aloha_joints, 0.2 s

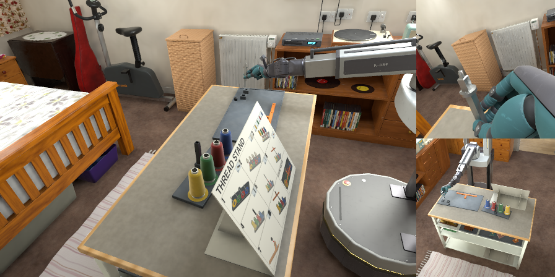R joints 1 81 101 -62 -37 142, 811 -104 117, 85 7 -52, 9 -100 1, 5, tips 16 38 122, 23 59 122, 5 57 123, -8 28 65, -17 31 56. Torso joints 622. Base. Camera 496 1202 703, 32 -74 -59, -94 -34 -8
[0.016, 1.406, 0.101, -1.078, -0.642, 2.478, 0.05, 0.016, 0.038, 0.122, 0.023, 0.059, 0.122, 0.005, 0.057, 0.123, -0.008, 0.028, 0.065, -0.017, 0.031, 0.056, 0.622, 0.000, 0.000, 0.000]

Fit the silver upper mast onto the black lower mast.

[-0.029, 1.413, 0.091, -1.050, -0.575, 2.420, 0.00, 0.016, 0.054, 0.115, 0.022, 0.052, 0.120, 0.006, 0.046, 0.118, -0.008, 0.029, 0.063, -0.017, 0.031, 0.057, 0.622, 0.000, 0.000, 0.000]
